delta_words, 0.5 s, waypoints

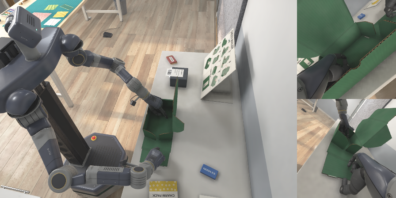R -48 970 453, 11 97 21, 44 -24 87, 24, tips 15 19 107, 17 72 108, 6 43 74, -10 40 66, -21 39 60. L -31 970 750, 7 100 -4, -94 8 34, 0, tips 33 -78 94, 28 -113 120, 5 -40 64, -10 -38 59, -22 -37 55. Base. Camera 973, -6 74 67, 100 8 0

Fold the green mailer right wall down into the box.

R right 3 up 8 away 8 tipaway 9 tipright 4 close 14t503505499i500500500m500500499r500500500l500500500 L left 1 down 15 away 1 tipaway 2 tipleft 4t500500500i502511504m500500500r500501500l500500501 B500500500
